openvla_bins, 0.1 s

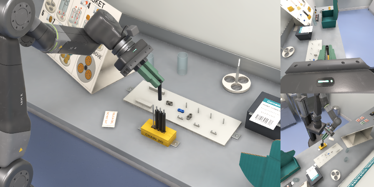R 49 -35 1328, 71 71 -1, -57 56 -60, 10. Camera 1062, -3 -75 -66

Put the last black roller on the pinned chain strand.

124 129 128 128 128 128 0
